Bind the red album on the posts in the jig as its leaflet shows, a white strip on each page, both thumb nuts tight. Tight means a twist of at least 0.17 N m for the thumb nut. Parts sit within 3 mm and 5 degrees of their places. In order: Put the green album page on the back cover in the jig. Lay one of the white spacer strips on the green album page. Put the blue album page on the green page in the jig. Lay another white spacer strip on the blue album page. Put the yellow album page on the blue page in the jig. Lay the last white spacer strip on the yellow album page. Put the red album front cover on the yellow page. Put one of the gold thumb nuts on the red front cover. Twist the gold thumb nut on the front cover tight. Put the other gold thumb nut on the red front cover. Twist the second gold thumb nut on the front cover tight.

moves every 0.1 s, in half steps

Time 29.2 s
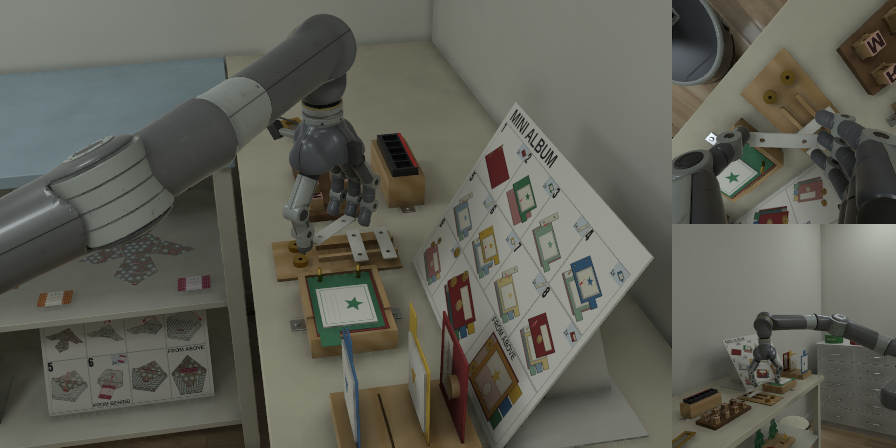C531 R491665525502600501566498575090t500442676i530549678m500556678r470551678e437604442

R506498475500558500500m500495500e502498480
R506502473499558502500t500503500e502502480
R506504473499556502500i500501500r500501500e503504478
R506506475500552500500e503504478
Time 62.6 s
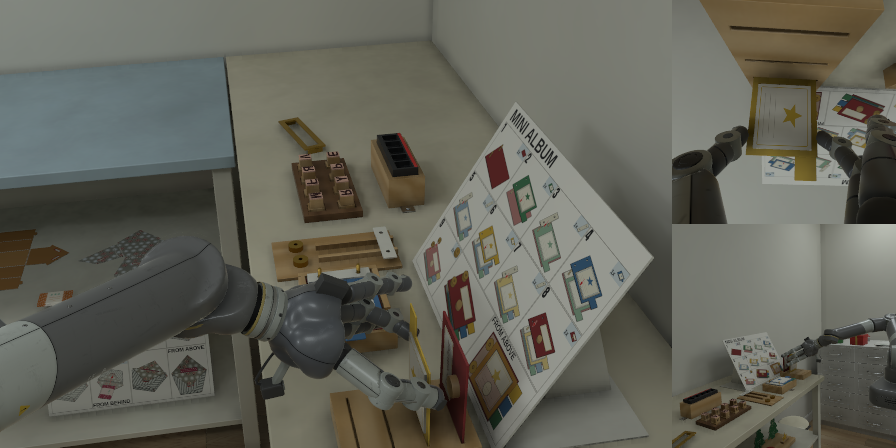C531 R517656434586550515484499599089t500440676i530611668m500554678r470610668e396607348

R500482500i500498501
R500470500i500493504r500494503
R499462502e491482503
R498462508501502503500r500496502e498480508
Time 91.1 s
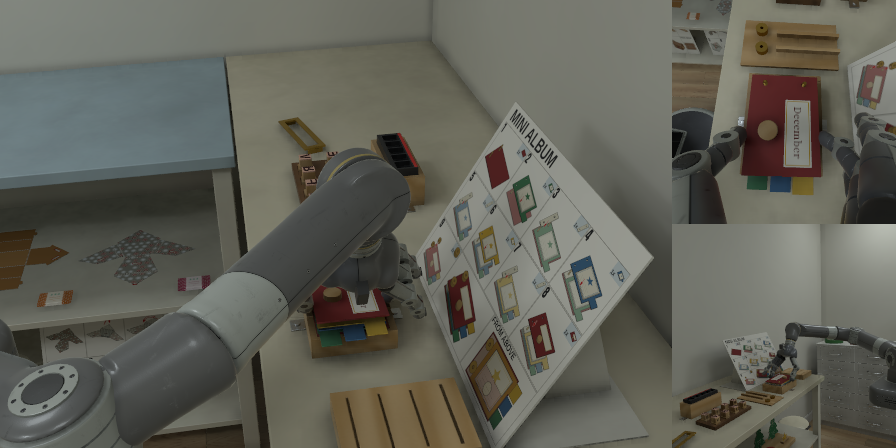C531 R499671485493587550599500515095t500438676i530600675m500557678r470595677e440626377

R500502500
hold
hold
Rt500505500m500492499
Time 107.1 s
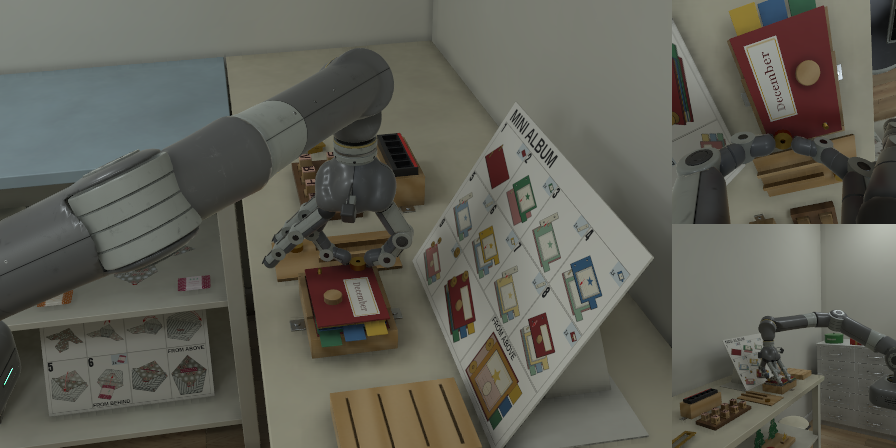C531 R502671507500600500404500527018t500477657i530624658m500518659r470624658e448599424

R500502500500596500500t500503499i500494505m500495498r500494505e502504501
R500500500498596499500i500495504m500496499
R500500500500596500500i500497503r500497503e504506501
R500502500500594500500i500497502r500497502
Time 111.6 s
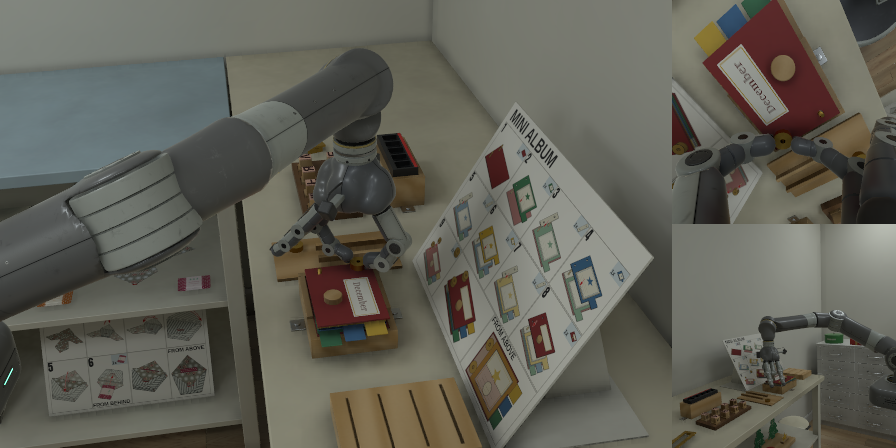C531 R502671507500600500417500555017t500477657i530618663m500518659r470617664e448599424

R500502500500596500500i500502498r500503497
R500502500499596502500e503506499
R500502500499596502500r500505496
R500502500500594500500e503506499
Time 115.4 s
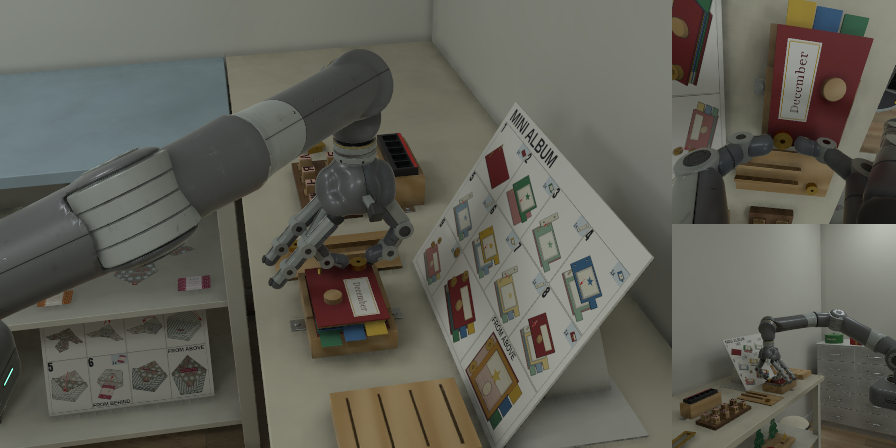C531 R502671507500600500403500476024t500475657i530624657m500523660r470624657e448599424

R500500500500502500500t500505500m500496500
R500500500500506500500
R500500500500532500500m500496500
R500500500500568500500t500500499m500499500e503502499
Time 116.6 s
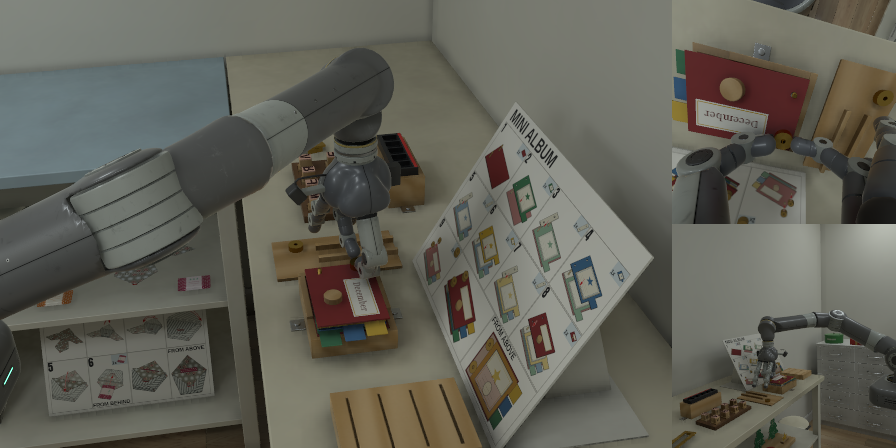C531 R502671507500600499476501597017t500478657i530617663m500518659r470616663e449600424

R500502500502594501500i500499501e503508497
R500502500500596500500
R500502500500596500500e501506496
R500502500500596500500
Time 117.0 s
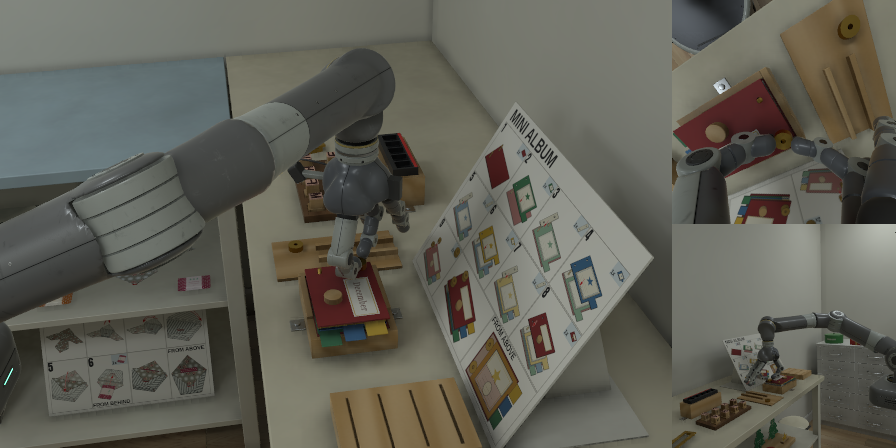C531 R502671507500600499547500588017t500478657i530616664m500518659r470616664e449600424

R500502500502584501500e503506497
R500502500500546500500
R500502500500512500500
hold
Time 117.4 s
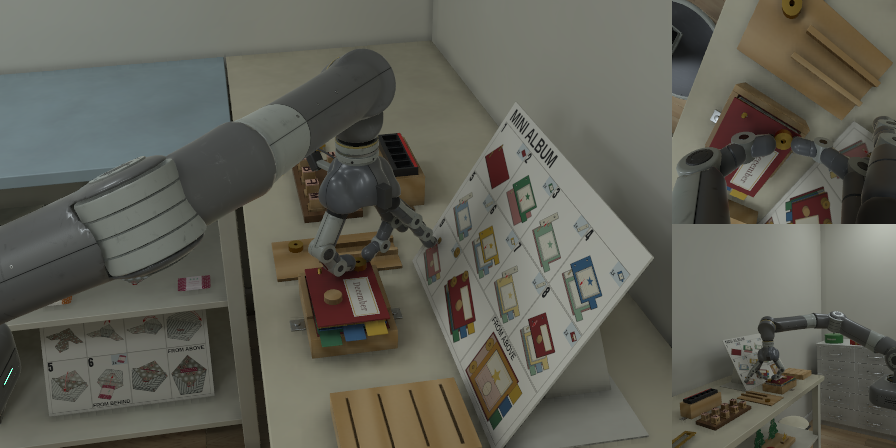C531 R502671507500600500577500563017t500478657i530616664m500519659r470616664e449601424

hold
hold
R500502500500496500500t500502500m500498500
R500500500500486500500t500501500m500499500
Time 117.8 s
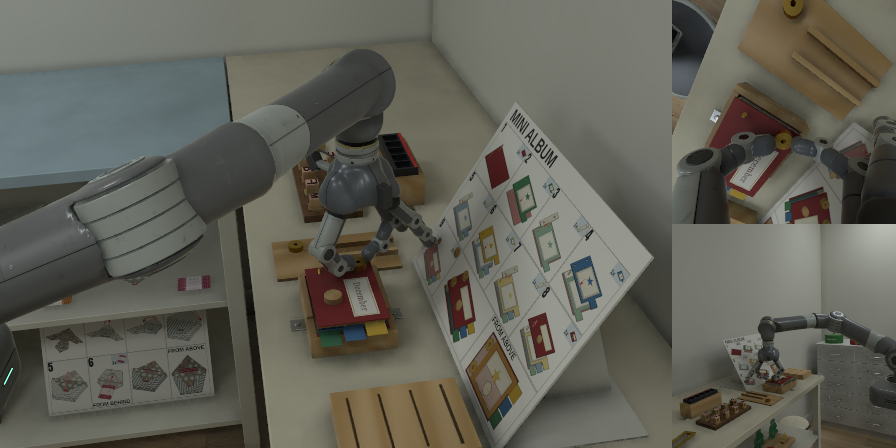C531 R502671507500600500576500565017t500478657i530616664m500519659r470616664e449601424

R500500500500452500500t500499500m500501500e501502498
R499502502500418500500t500497500m500503500
R500502500500406500500
R498500499500404500500e498498499
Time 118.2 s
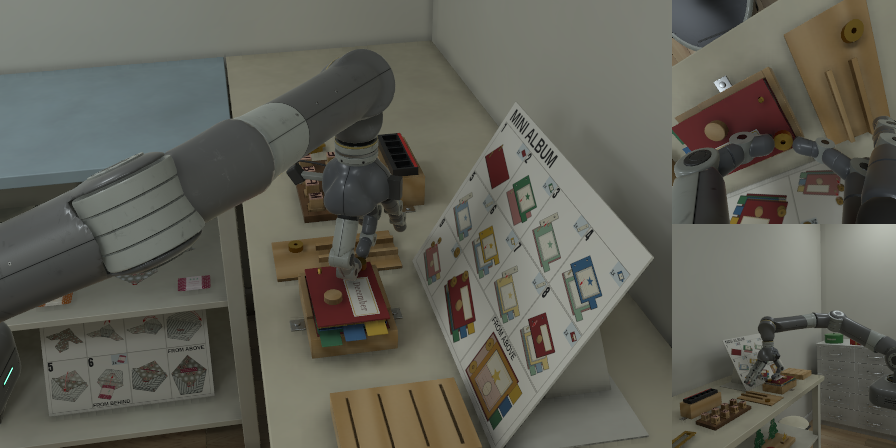C531 R502671507500600500526500597022t500476658i530616664m500521659r470616664e449600424

R498500499500404500500
R500500500500404500500t500499500i500503498r500503498e500498500
R500498500500406500500i500506495m500501500r500506495
R500500500500406500500i500506495m500501501r500506495e498498499
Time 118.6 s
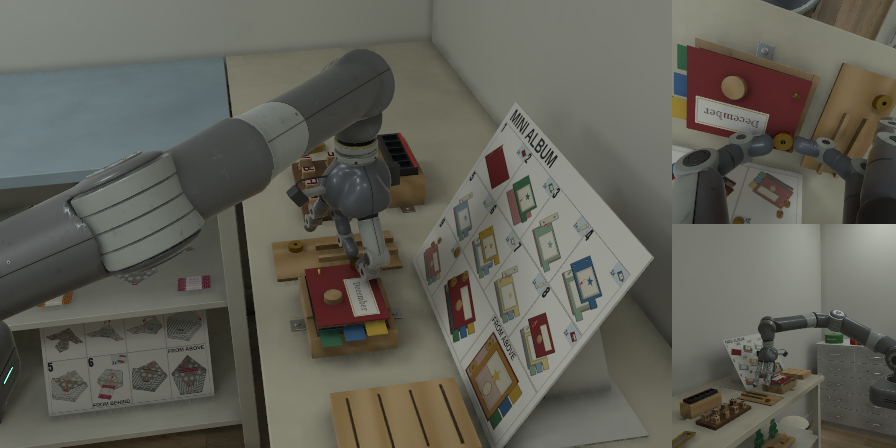C531 R502671507500600500454500589023t500475657i530620661m500522659r470620661e449600424

R498500499500404500500i500504496m500501501r500504496
R498500499500404500500i500505496r500505496e498498499
R500498500501404498500
R501500498501406498500i500504496r500505496e501498498
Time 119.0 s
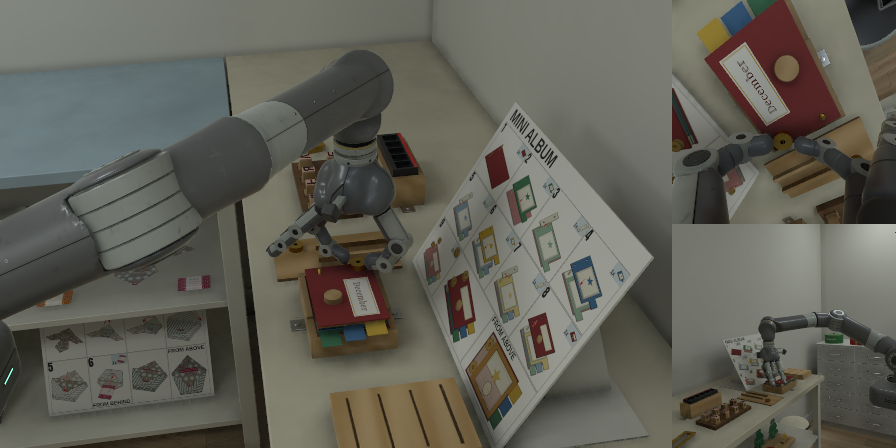C531 R502671507500600500406500535024t500475657i530624658m500523660r470623658e448599424

R501500498500406500500r500502498
R501500498500404500500i500501499e501500503
R500498500500430500500r500501499
R498500499500470500500r500503497
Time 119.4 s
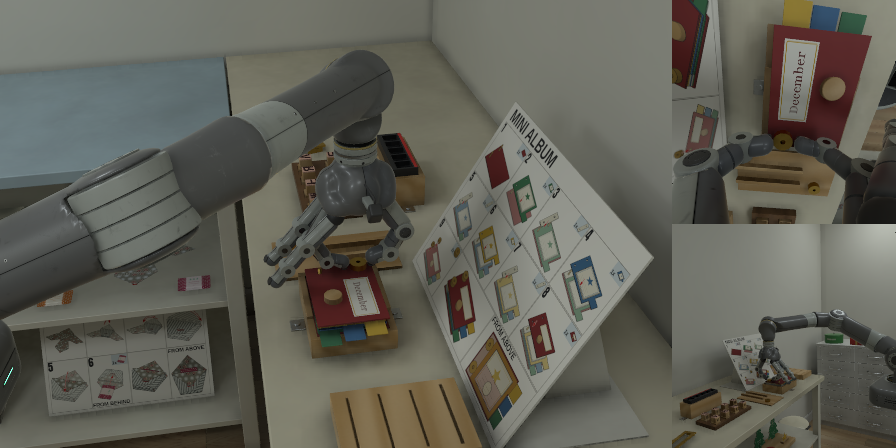C531 R502671507500600500403500477024t500475658i530625656m500523660r470623659e448599424

Rr500503497
R500500500
Rt500501500m500499500r500502498
R500500500500504500500t500505500m500495500
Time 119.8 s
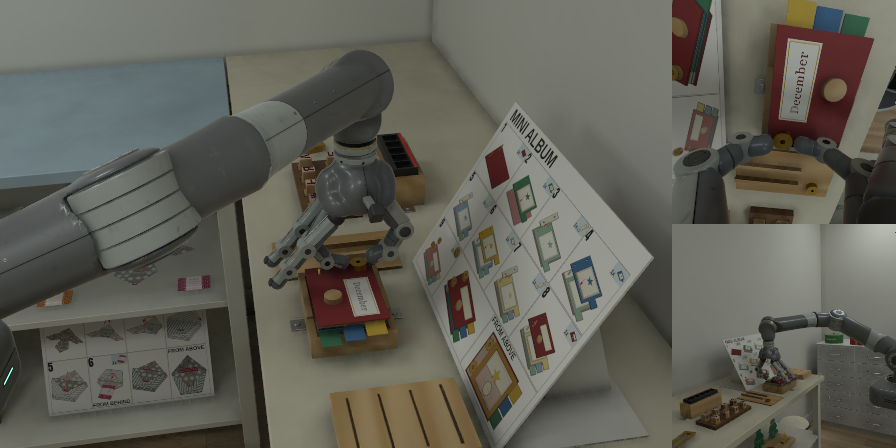C531 R502671507500600500403500477023t500475657i530625657m500522660r470622659e448599424

R500498500500506500500
R500498500500532500500m500496500
R499500502500568500500t500501499i500499501m500496498r500502498e502504501
R499502502500590500500i500496504r500501499
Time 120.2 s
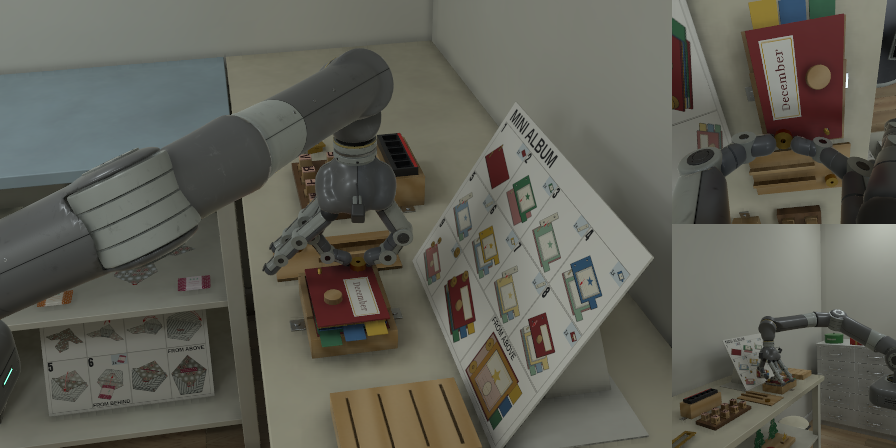C531 R502671507500600500401500512016t500478658i530625657m500518660r470621660e448599424

R500502500500596500500t500503499i500494505m500495498r500499500e502504501
R500500500500596500500t500503499i500495504
R500502500500596500500m500496499r500501499e504506501
R500502500500596500500i500497502r500503498
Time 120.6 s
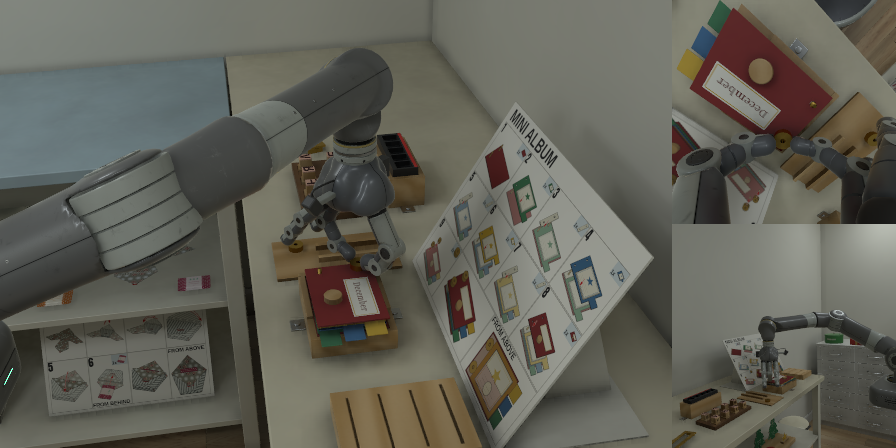C531 R502671507500600500435501576016t500478658i530619662m500518660r470616664e448599424

R500502500499596502500i500497502e503506499
R500502500499594502500i500497502
R500502500500594500500r500501499e503506499
R500502500500596500500i500499501
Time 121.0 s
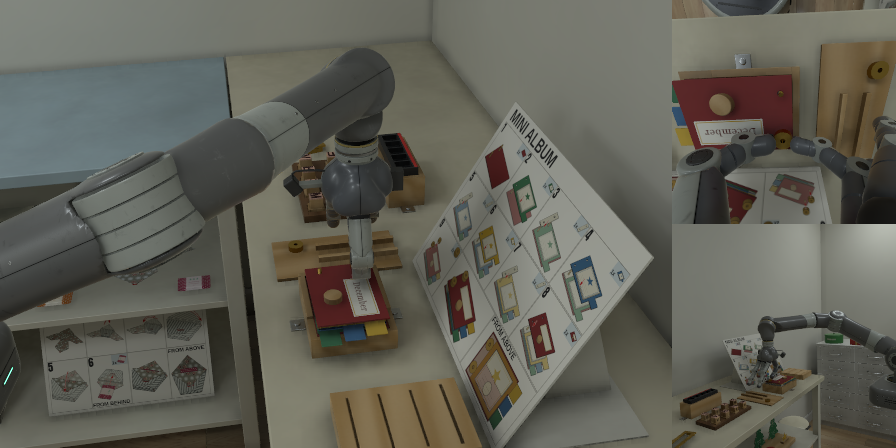C531 R502671507500600499503501600016t500478658i530616664m500518660r470619662e449600424

R500502500500596500500i500499501r500499501
R500502500500596500500r500498502e502506494
R500502500500594500500i500499501
R500502500502582501500i500499501r500499500
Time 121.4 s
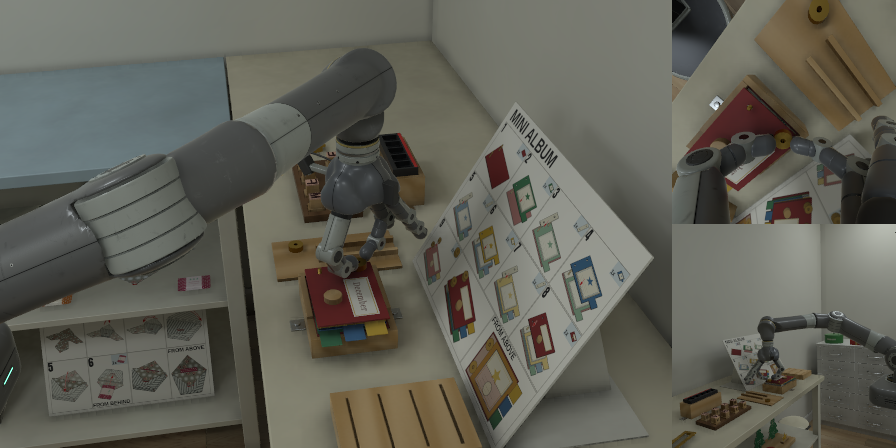C531 R502671507500600500568501573016t500478658i530615665m500518660r470618663e449601424

R498502499500546500500e502506494
R498502499500514500500i500499501r500500499
Rr500497502
hold
R500500500500500500500
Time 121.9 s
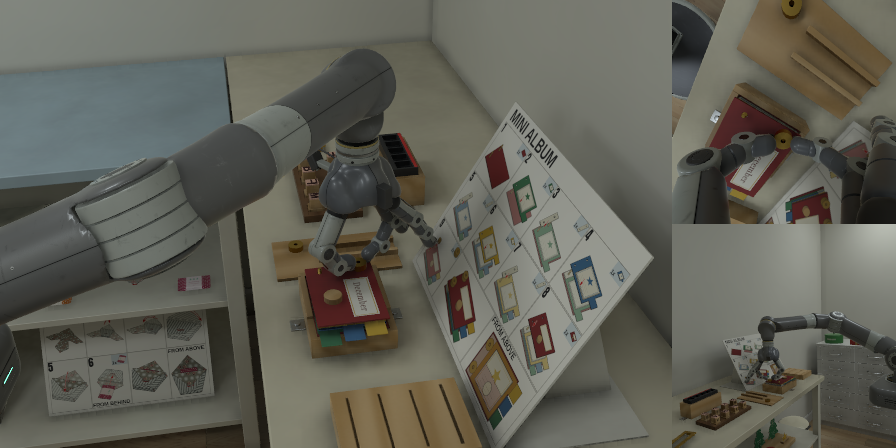C531 R502671507500600500577500563016t500478658i530614666m500518660r470615665e449601424

hold
hold
hold
R500500500500496500500t500502499m500497499
R500502500500484500500t500501500m500499500
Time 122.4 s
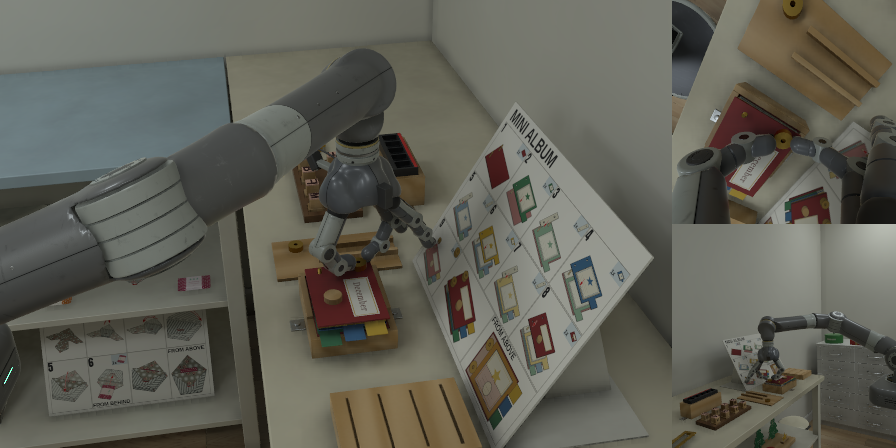C531 R502671507500600500576500565016t500478658i530614666m500518660r470614665e449601424

R497502501500452500500t500499500m500501500
R497502501500420500500t500497500m500502500e499498502
R499502502500406500500t500496500m500504500
R500502500500404500500e499498502
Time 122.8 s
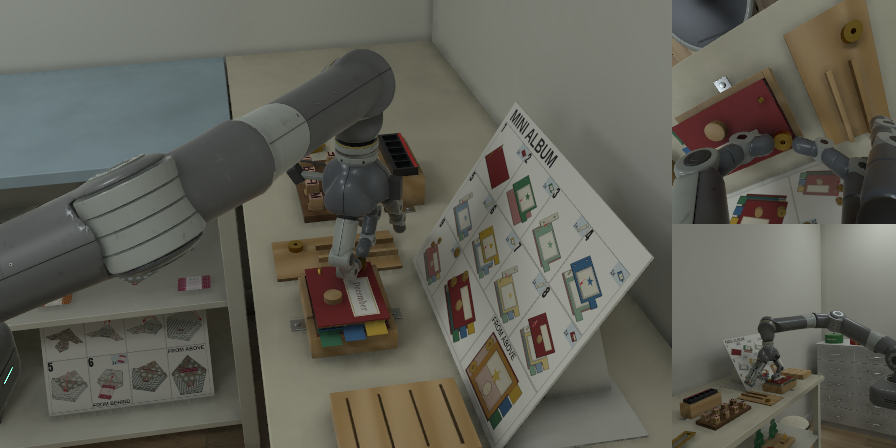C531 R502671507500600500526500597021t500476658i530614666m500521660r470614665e449600424

R500500500500404500500
R499500497500404500500i500503497r500503498e499498497
R498498499500406500500i500507495m500501500r500507495
R500500500500406500500i500508493r500508494e498498499
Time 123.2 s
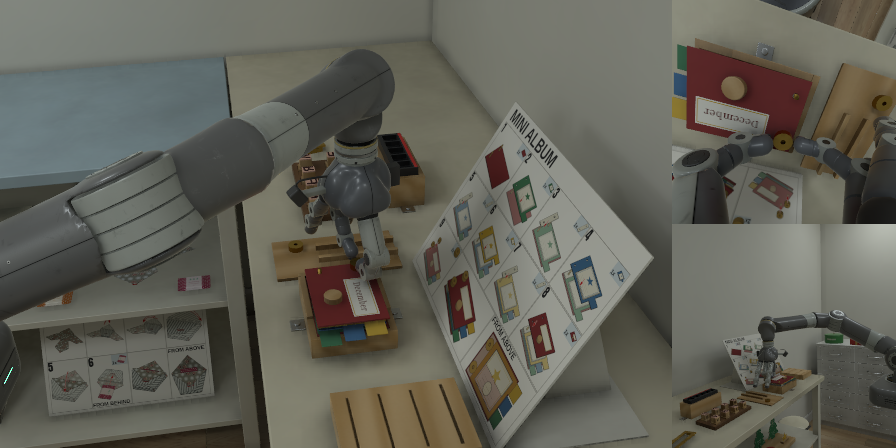C531 R502671507500600500454500589024t500474657i530618662m500522660r470619662e449600424

R500500500500404500500i500507494r500507495
R498500499500404500500r500504496e499498497
R498498499501404498500i500503497r500502498
R501500498501404498500r500502498e500498500
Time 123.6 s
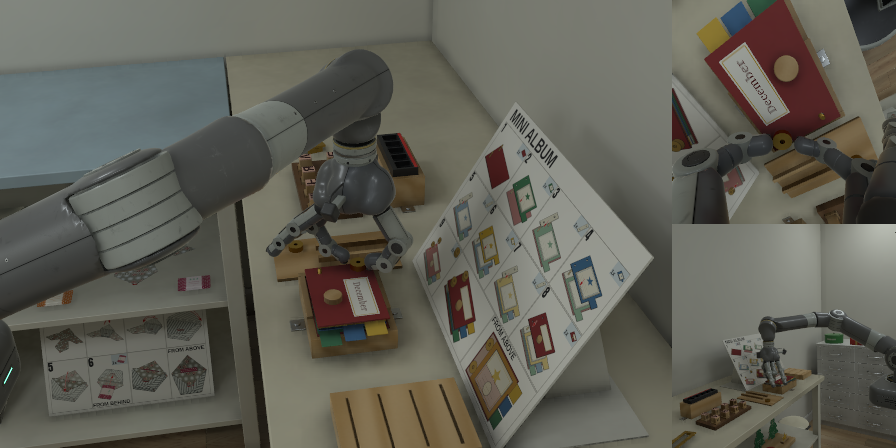C531 R502671507500600500406500535025t500474657i530623658m500523660r470621660e448599424

R501500498500406500500r500503497
R500500500500406500500r500505496e500500500
R500498500500430500500
R500500500500470500500
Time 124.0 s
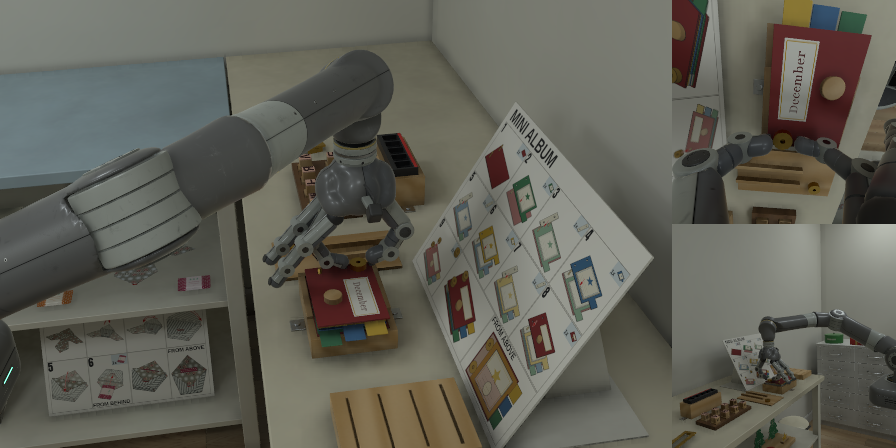C531 R502671507500600500403500477025t500474657i530624657m500523660r470624657e448599424

Rr500501499
hold
Rt500501500m500499500
R501500498500502500500t500505500m500495500
R501500498500506500500
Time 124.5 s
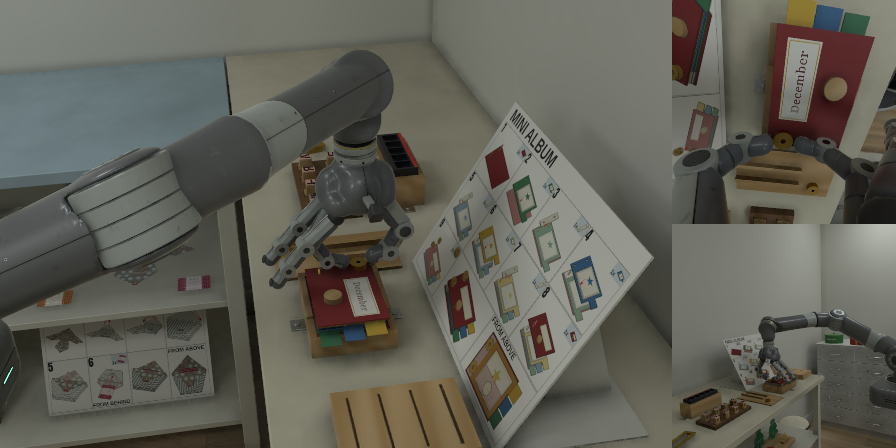C531 R502671507500600500403500477022t500475657i530624657m500521660r470625657e448599424

R500498500500532500500m500496500
R500498500500568500500t500499500m500499500e502502501
R497500501500590500500t500501499i500499501m500495498r500497502
R500502500500596500500i500498502m500496498r500495504e503506499
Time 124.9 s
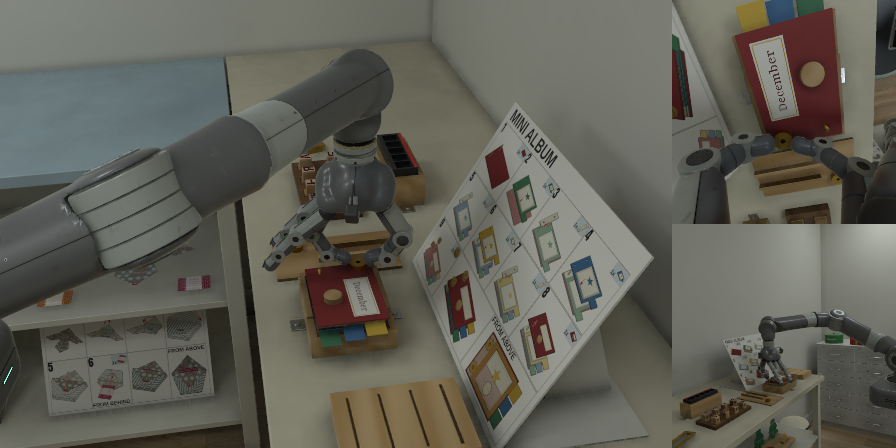C531 R502671507500600500402500521017t500477658i530624657m500518660r470624657e448599424

R500500500500596500500t500503499i500497503m500495498r500494505
R500502500499596502500i500497503r500495504e502504501
R500502500500596500500i500496504
R500502500500594500500i500495504r500497502e503506499
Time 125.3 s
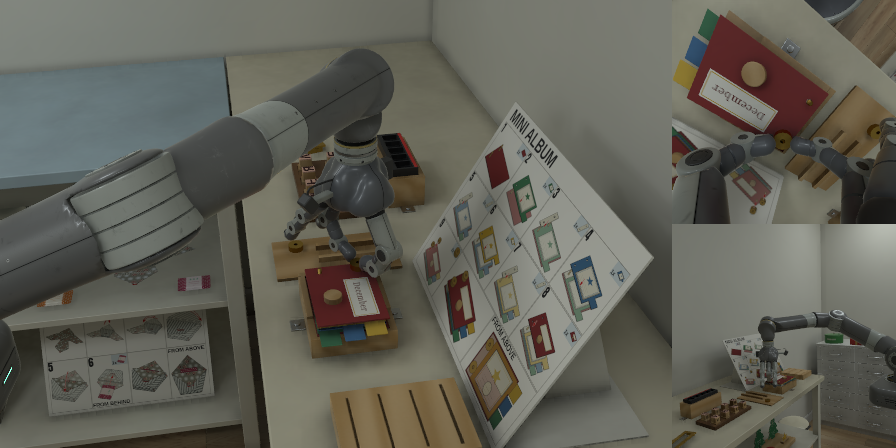C531 R502671507500600500442500582017t500477658i530621660m500518660r470618663e448599424

R500502500500594500500i500495504
R500502500500596500500r500499501e503506499
R500502500500596500500r500499501
R501502498502596501500i500499501e503508497
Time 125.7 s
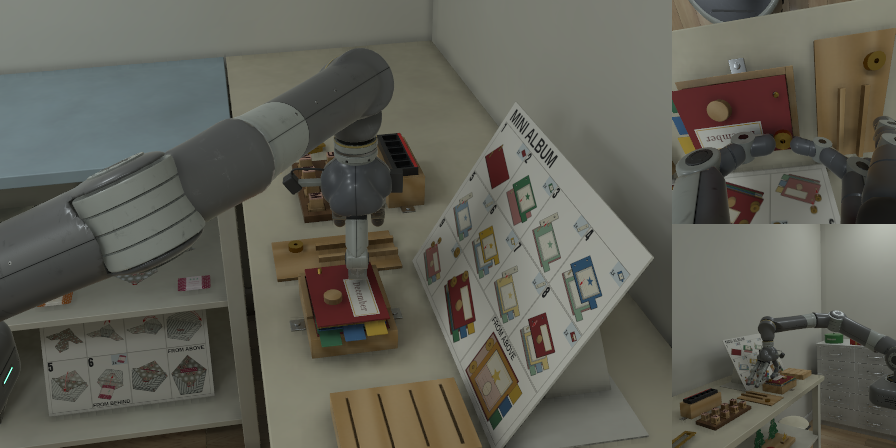C531 R502671507500600499512501599017t500478658i530616664m500518660r470616664e449600424

R501502498502596501500i500499501
R501502498500596500500e503506497
R500502500500582500500
R500502500500546500500
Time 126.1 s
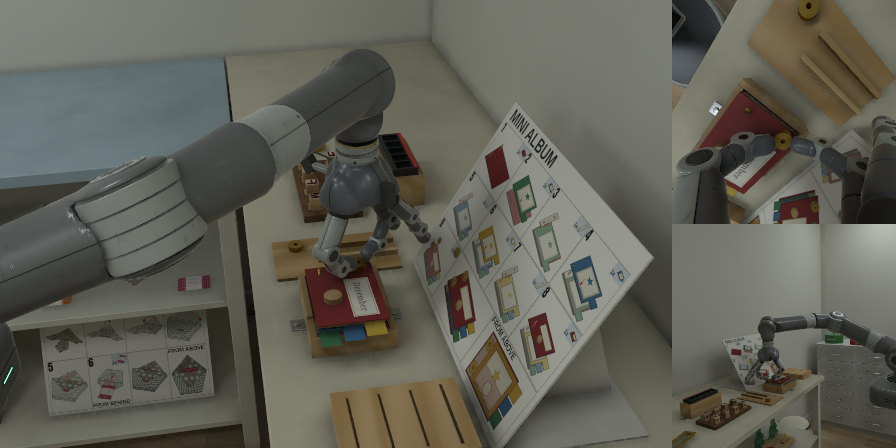C531 R502671507500600500573500568017t500478658i530615665m500518660r470615664e449601424

hold
hold
R500500500500500500500
hold
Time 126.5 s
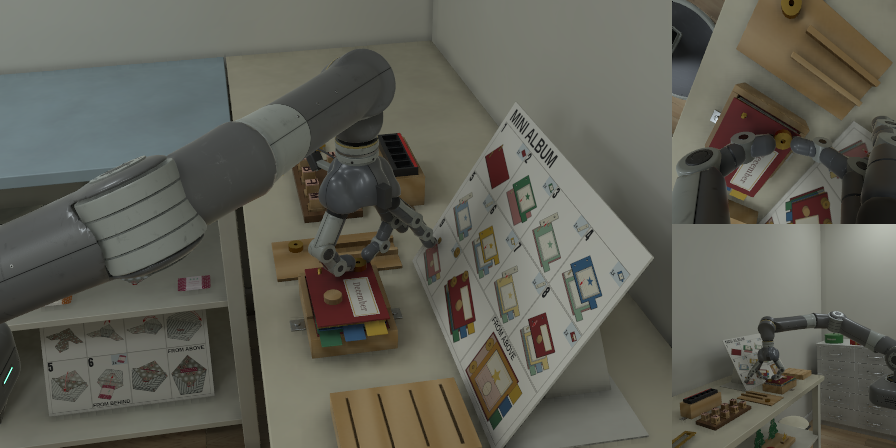C531 R502671507500600500578500563017t500478658i530615665m500518660r470615664e449601424

hold
hold
hold
R500500500500496500500t500502499m500498499
R500502500502484501500t500500499m500499500
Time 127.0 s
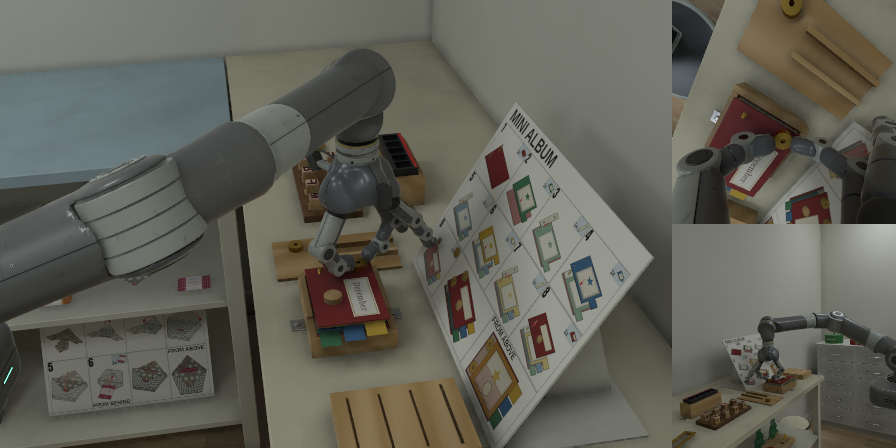C531 R502671507500600500577500564017t500478658i530615665m500518660r470615664e449601424

R498502499502452501500t500498500m500502500
R498502499500420500500t500497500m500503500e500498500
R497500501500406500500m500504500
R500500500500404500500e499498502
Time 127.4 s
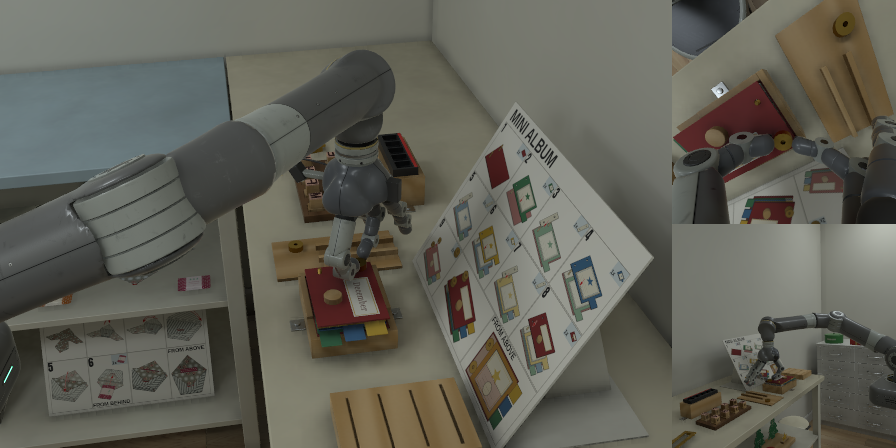C531 R502671507499600500534500594021t500476657i530615665m500521660r470615664e449600424

R501500498500406500500i500502498m500502500r500502498
R500500500500404500500i500506496r500505496e499498502
R497498501501404498500i500507494r500507495
R498500499501404498500i500507495r500507495e498496499
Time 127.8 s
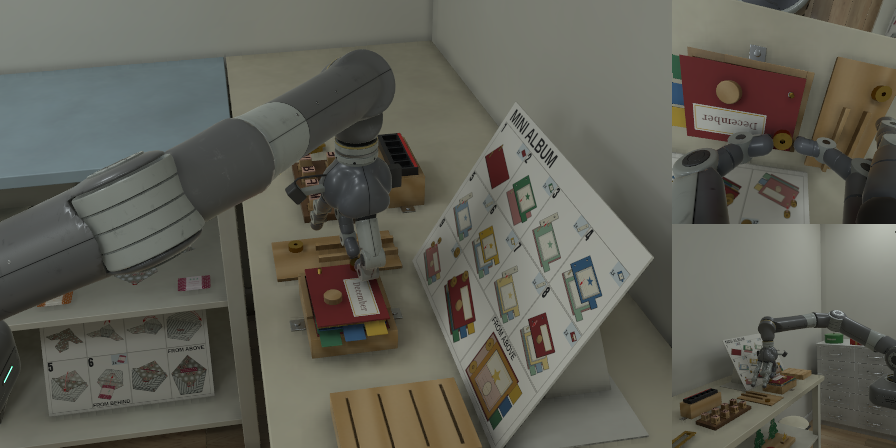C531 R502671507500600500462500593024t500475657i530620661m500522660r470620661e449599424

R501500498498406499500
R500500500498406499500i500503498r500502498e499500502
R497498501500404500500
R499500497500404500500e501500498
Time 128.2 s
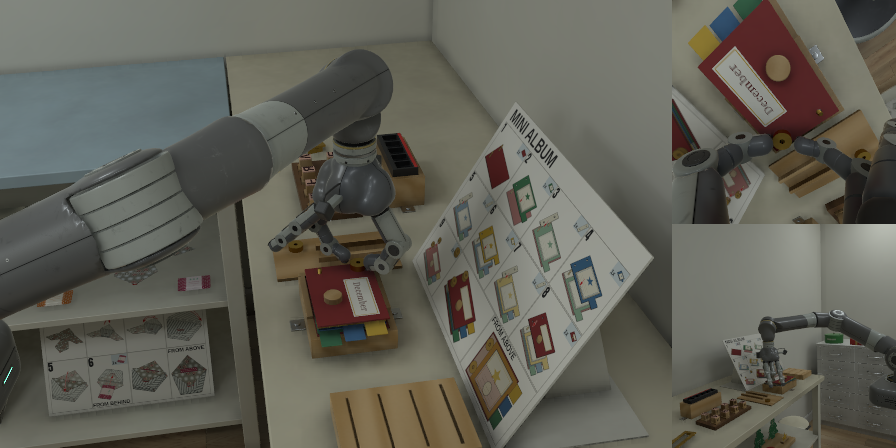C531 R502671507500600500410500543024t500475657i530625657m500522660r470623659e448599424

R501500498500404500500r500503498
R500500500500406500500i500501499
R500498500500430500500r500502498e500500500
R500500500500470500500
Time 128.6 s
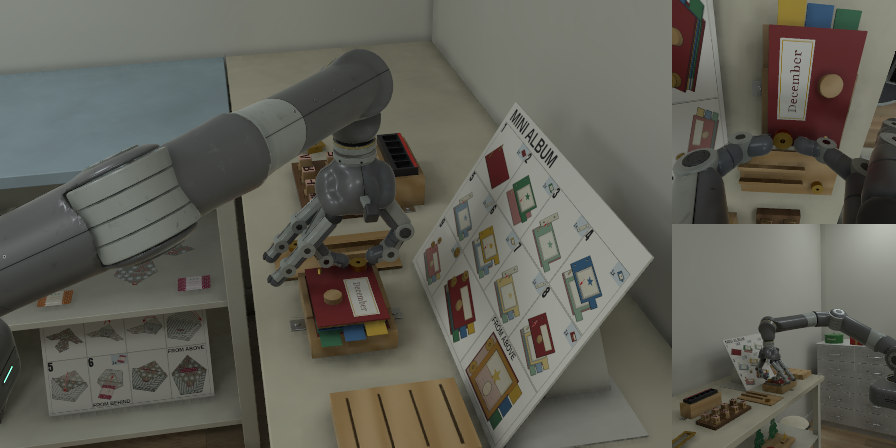C531 R502671507500600500402500479024t500475657i530623658m500522660r470625657e448598424

Ri500502498
hold
R498498499500500500500t500501500
R500498500500502500500t500505500i500502498m500496500
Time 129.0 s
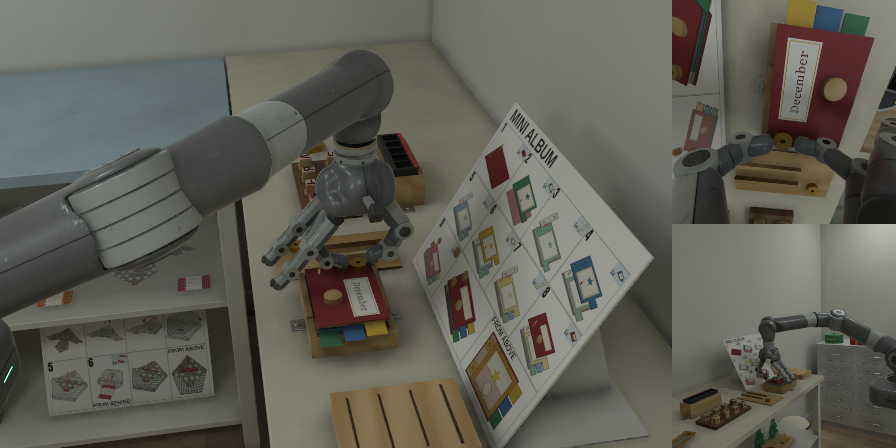C531 R502671507500600500403500476024t500475657i530623659m500522660r470625657e448599424

R501498498500506500500
R500500500500532500500m500496500
R500500500500568500500t500499500m500500501
R500500500500590500500t500501499i500501499m500497498r500497503e502504501
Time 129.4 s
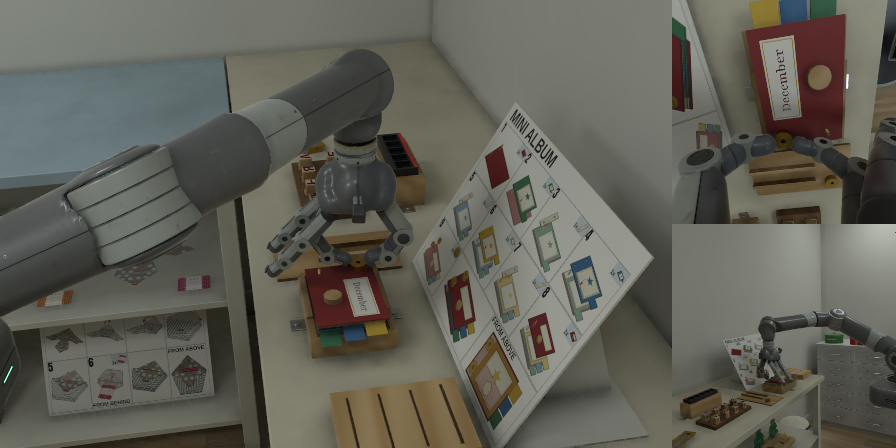C531 R502671507500600500401500512018t500478658i530622659m500519660r470625657e448598424

R498500499500596500500i500499500r500495504
R500502500500596500500t500503499i500499501m500495498r500495504e503506499
R500500500500596500500m500496499
R500502500500596500500r500497503e502504501
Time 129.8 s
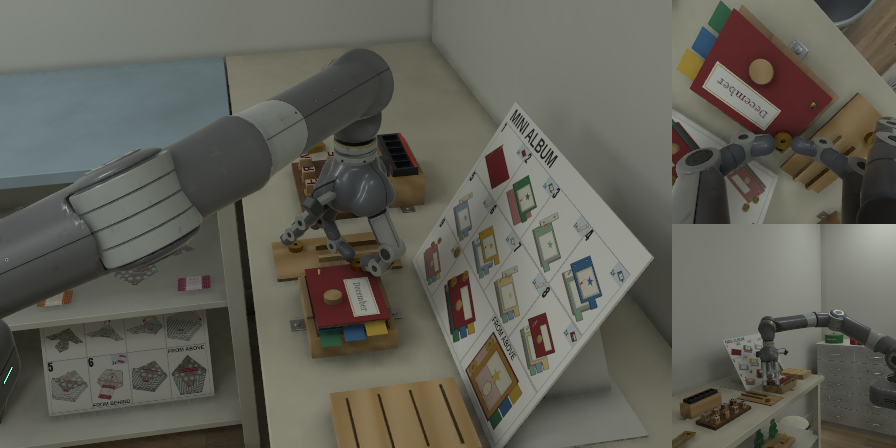C531 R502671507500600500435500576017t500478658i530620661m500519659r470620661e448599424

R500502500500596500500i500501499r500497503
R500502500500596500500e503506499
R500502500500594500500r500501499
R500502500502594501500i500499501e503506497
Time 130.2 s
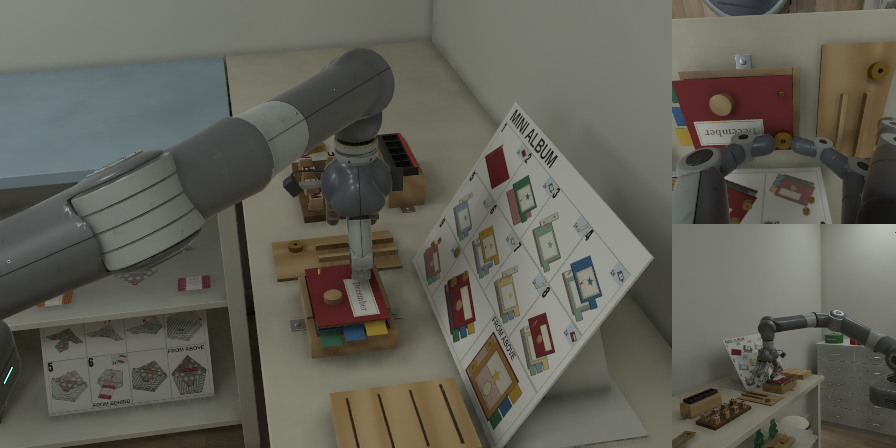C531 R502671507500600500502500600017t500478658i530620661m500518659r470618663e449599424

R500502500502596501500
R500502500500596500500e503508497
R500502500500596500500
R500502500500584500500
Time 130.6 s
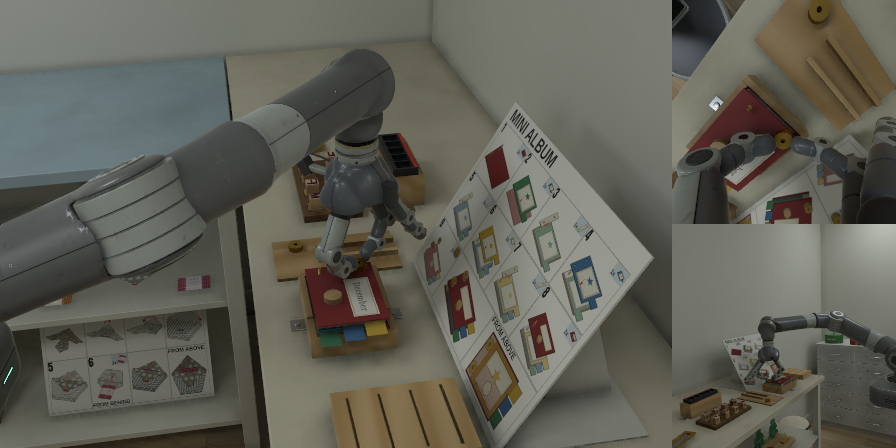C531 R502671507500600500568500573017t500478658i530619662m500519659r470617664e449600424

R500502500500546500500i500501499
R500502500500514500500
hold
hold
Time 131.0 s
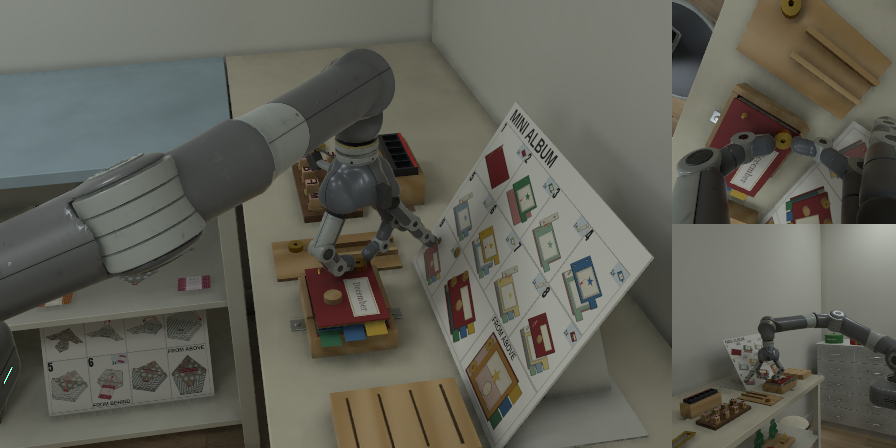C531 R502671507500600500578500563017t500478658i530617663m500519659r470617664e449600424

R500502500500494500500t500502499i500501499m500498499r500502499
R500502500500484500500t500501500i500501499m500499500r500501500
R500502500500452500500t500499500i500501499m500501500e503506499
R500502500500420500500t500497500m500503500
